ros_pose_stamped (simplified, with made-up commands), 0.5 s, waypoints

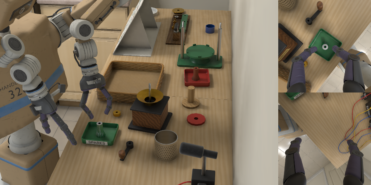R 349 -151 200, 27 11 -96, 94 -26 24, 126, tips 0 -74 146, 0 74 147. L 300 108 106, 26 -17 -95, -53 -85 1, 42, tips 0 30 146, 0 -29 147. Base. Camera 1130 -925 1025, -45 71 -54, 86 52 -3
right_pose: {position: {x: 0.3488, y: -0.1509, z: 0.2000}, orientation: {x: 0.780, y: 0.608, z: 0.141, w: 0.041}}
right_gripper: {position: 0.1261}
right_thumb: {thumb_x: 0.0000, thumb_y: -0.0744, thumb_z: 0.1461}
right_index: {index_x: 0.0000, index_y: 0.0737, index_z: 0.1467}
left_pose: {position: {x: 0.3000, y: 0.1081, z: 0.1061}, orientation: {x: 0.949, y: -0.272, z: 0.151, w: 0.047}}
left_gripper: {position: 0.0418}
left_thumb: {thumb_x: 0.0000, thumb_y: 0.0297, thumb_z: 0.1465}
left_index: {index_x: 0.0000, index_y: -0.0287, index_z: 0.1467}
base: {forward: 0.0000, left: 0.0000, turn_left: 0.000}

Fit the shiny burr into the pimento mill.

right_pose: {position: {x: 0.3488, y: -0.1510, z: 0.2000}, orientation: {x: 0.781, y: 0.608, z: 0.141, w: 0.038}}
left_pose: {position: {x: 0.2980, y: 0.1082, z: 0.0782}, orientation: {x: 0.949, y: -0.272, z: 0.151, w: 0.046}}
left_gripper: {position: 0.0416}
left_thumb: {thumb_x: 0.0000, thumb_y: 0.0299, thumb_z: 0.1465}
left_index: {index_x: 0.0000, index_y: -0.0284, index_z: 0.1470}
base: {forward: 0.0001, left: 0.0002, turn_left: -0.001}
